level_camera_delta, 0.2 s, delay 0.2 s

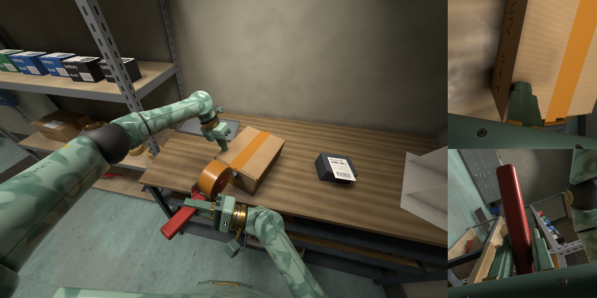R -95 401 179, -98 -6 21, 8 -99 11, 22. L 4 442 448, 39 92 -7, 74 -36 -57, 0. Base. Head 3 45. Camera 580, 0 71 71, 100 0 0

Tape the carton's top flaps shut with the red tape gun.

R503500503501500499479 L500507500500500500500 B500500500
